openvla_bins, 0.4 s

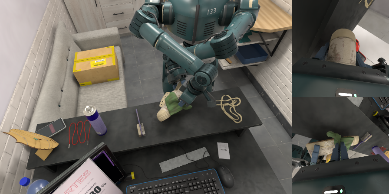R 157 26 786, -22 48 85, -59 62 -51, 4. L 185 -13 912, 29 95 -11, 35 -21 -91, 66. Base. Camera 785, -9 -61 -79

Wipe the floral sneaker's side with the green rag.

124 140 148 127 131 135 0 128 128 128 128 128 128 130 128 128 128
